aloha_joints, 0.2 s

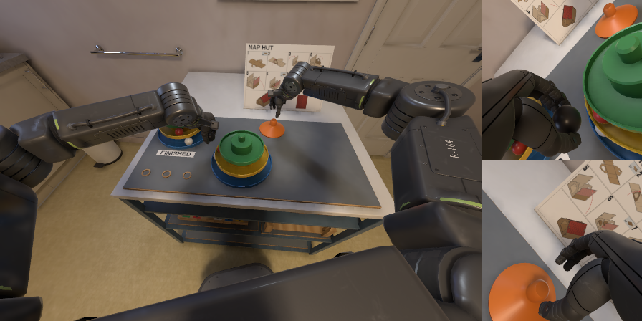R joints 97 44 -105 75 73 -51 44, 675 -275 121, -1 1 -100, 100 -6 -1, 49, tips 12 8 104, 20 70 105, 5 70 105, -8 33 56, -18 33 50. L joints 91 29 -90 105 61 -69 58, 539 8 152, 0 1 -100, -91 41 1, 28, tips 13 -18 104, 20 -59 105, 5 -58 105, -9 -33 49, -18 -33 45. Torso joints 682. Base. Head -11 52. Camera 129 -16 525, 61 -12 -79, -20 -98 0
[1.595, 0.504, -1.572, 1.828, 1.058, -1.203, 1.005, 0.34, 0.013, -0.018, 0.104, 0.020, -0.059, 0.105, 0.005, -0.058, 0.105, -0.009, -0.033, 0.049, -0.018, -0.033, 0.045, 1.688, 0.764, -1.838, 1.310, 1.278, -0.898, 0.762, 0.61, 0.012, 0.008, 0.104, 0.020, 0.070, 0.105, 0.005, 0.070, 0.105, -0.008, 0.033, 0.056, -0.018, 0.033, 0.050, 0.682, 0.000, 0.000, 0.000, -0.200, 0.899]

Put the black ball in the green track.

[1.600, 0.382, -1.577, 1.743, 1.070, -1.184, 0.997, 0.16, 0.013, -0.025, 0.103, 0.020, -0.055, 0.104, 0.005, -0.054, 0.104, -0.009, -0.033, 0.049, -0.018, -0.034, 0.044, 1.665, 0.748, -1.846, 1.264, 1.264, -0.873, 0.762, 0.61, 0.012, 0.008, 0.104, 0.020, 0.070, 0.105, 0.005, 0.070, 0.105, -0.008, 0.033, 0.056, -0.018, 0.033, 0.049, 0.681, 0.000, 0.000, 0.000, -0.200, 0.899]
